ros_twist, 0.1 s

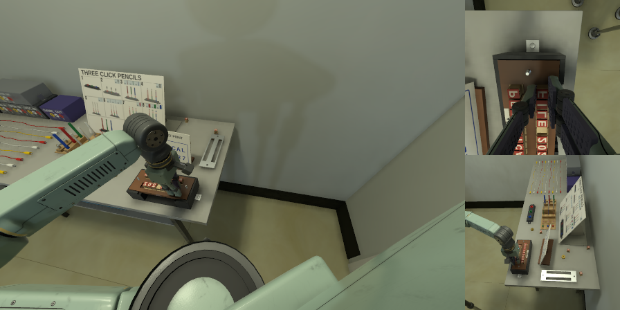R 562 26 860, 1 -1 -100, -82 57 -1, 15. Base. Camera 228 -32 1344, 61 -27 -75, -41 -91 0

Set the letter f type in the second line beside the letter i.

twist: {linear: {x: 0.000, y: 0.000, z: 0.000}, angular: {x: 0.00, y: 0.00, z: 0.00}}
gripper: {position: 0.030}
cmd_vel: {linear: {x: 0.000, y: 0.000}, angular: {z: 0.00}}
